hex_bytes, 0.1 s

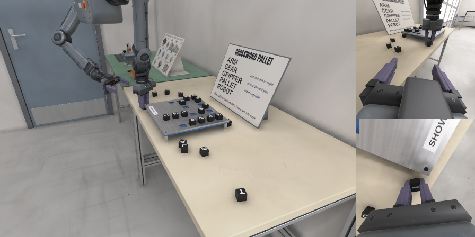R -183 463 1093, 0 100 0, -57 0 -82, 24. L -344 430 1297, 82 18 -55, -57 18 -80, 94. Base. Camera 1324, -1 45 89, 100 2 0

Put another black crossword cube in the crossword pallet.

8167F27DB800800800D7D800800800800800800000800800800
